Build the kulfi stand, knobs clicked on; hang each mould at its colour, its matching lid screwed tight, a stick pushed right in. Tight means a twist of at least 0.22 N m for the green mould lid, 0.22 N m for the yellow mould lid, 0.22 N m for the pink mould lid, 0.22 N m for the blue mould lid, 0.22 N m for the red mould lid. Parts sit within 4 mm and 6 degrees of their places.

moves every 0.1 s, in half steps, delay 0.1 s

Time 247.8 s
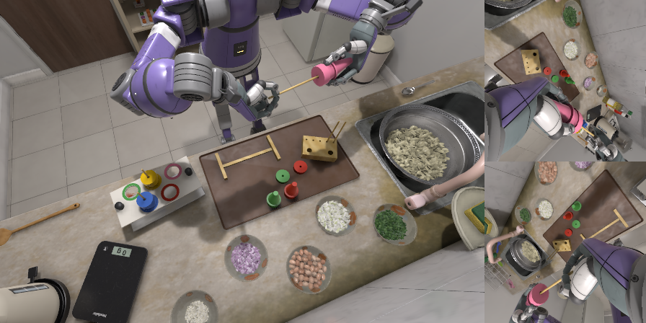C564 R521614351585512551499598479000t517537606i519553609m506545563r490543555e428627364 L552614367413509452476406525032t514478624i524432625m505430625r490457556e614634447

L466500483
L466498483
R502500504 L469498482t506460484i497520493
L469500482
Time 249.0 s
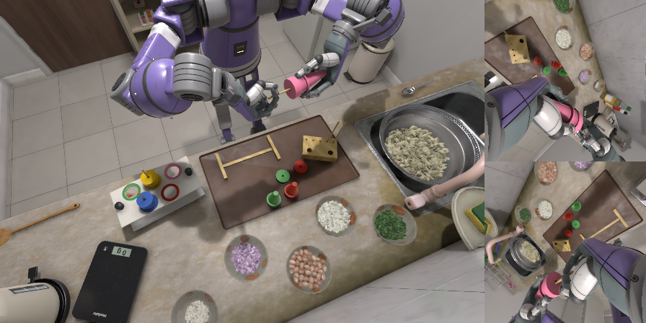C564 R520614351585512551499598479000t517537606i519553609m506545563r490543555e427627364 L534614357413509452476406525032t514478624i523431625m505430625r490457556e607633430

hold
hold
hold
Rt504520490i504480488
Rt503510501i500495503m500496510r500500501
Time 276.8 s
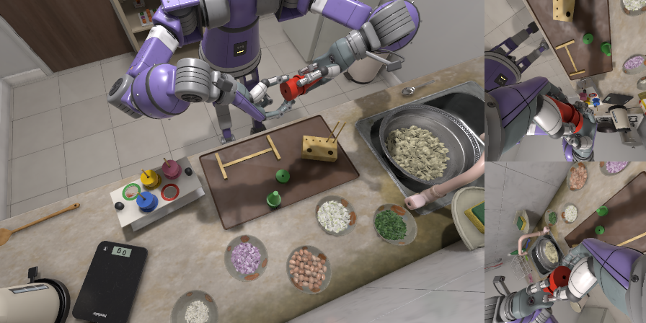C564 R525614352587500550522590462041t515516625i525572625m506573625r490543556e421634367 L532614357412504453513406467032t516477624i524431625m506430625r490457556e605627426

R500500500529502517500 L500498500438500464500
R500500500531502518500e517478491 L499500502439500465500
R502500501530500520500 L499500502439498465500
R502500501530500520500 L499500502438498464500
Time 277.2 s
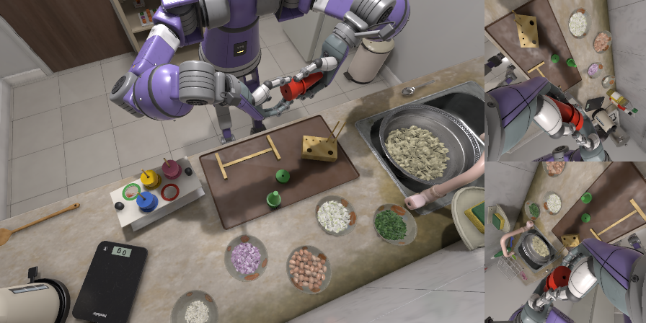C564 R525614353587500550509598484041t515516625i525572626m506573625r490543556e425630365 L532614357413505450486402514032t516477624i524431625m506430625r490457556e608627431

R502500501529500517500 L500500500440500463500e517502531
R502500501529500517500 L500500500444500465500
R500500500524500514500 L500500500451500472500
R500500500517500510500 L500500500464500479500
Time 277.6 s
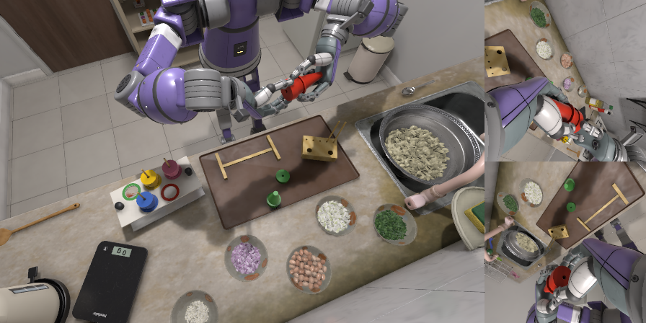C564 R525614353587500550497600506041t516516625i525572625m506573625r490543556e430627363 L532614357415505448464423553032t516477624i524431625m506430625r490457556e612628438

R500500500510500506500 L500500500481498489500
hold
R500500500 L500500500500500500500
Rt506544484i496476492
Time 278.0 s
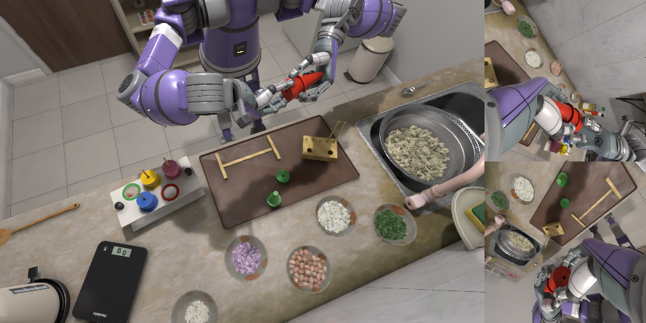C564 R525614353587500550493599513041t516516625i525572625m506573625r490543556e432627363 L532613357415504447458433562032t516477624i524431625m506430625r490457556e612630440

hold
Rt505535490i497482495m500483494
Rt500512499i499494499m500494499
R499500497t499500500i501500500m500501500 L498500499498500499500
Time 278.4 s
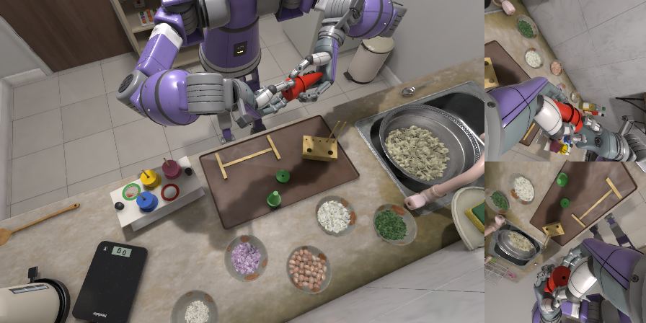C564 R525614353587500550493599512042t517516625i524572626m506573625r490543556e432627363 L532614357415504447458433562032t516477624i524431625m506430625r490457556e613630440

Rt499499500i501501500m500501500
Rt499499500i501502500m500502500 L500500500502500501500
R500500500493500496500t500499500i500502500m500502500 L500500500516500509500
R500500500483500490500t499510499i498495499m500496499r500497510 L500500500533500519500
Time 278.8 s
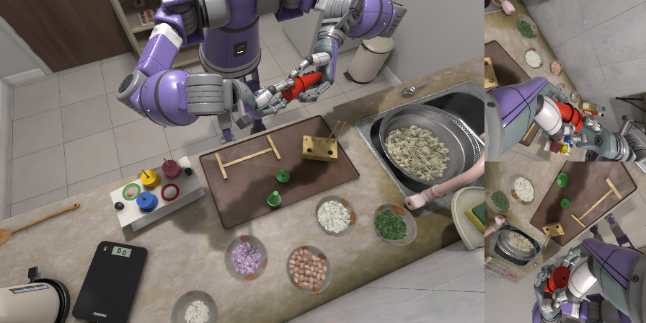C564 R525614352587500550494599512047t516513625i525575626m506575626r490543556e432627363 L532614357415504447459432561032t515477624i524431625m506430625r490457556e612630440

R500500500472500484500t501527494i497486497m500488496r500498508 L500500500552500530500
R500500500467500481500t502541487i497479494m500481493r500499504 L501500498568500539500
R498500499464500479500t503545484i497476493m500479492r500500497 L501500498575500543500
R498500499464500479500m499478492r500500497 L501500498575500543500
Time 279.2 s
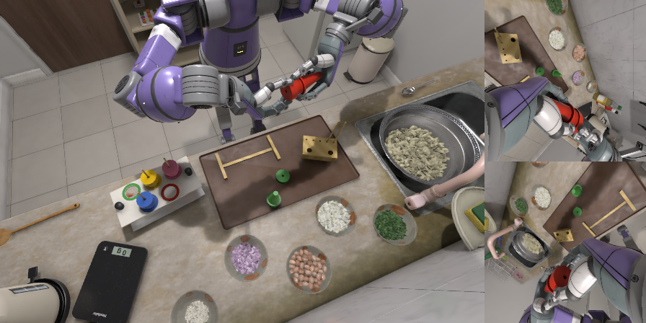C564 R525614353587500550506599491042t516517624i524574625m506574625r490541562e429629364 L532614357414505449479406526032t515477624i524431625m506429625r490457556e610627435

R500500500471502483500r500500497 L501500498559500534500
R500502500477502487500t502540486i498478494m499480493r500501497 L500500500543500525500
R500500500488500493500t502541486i498477494m500480493 L500498500523500513500
Rt502543484i498476493m501479492r500501498
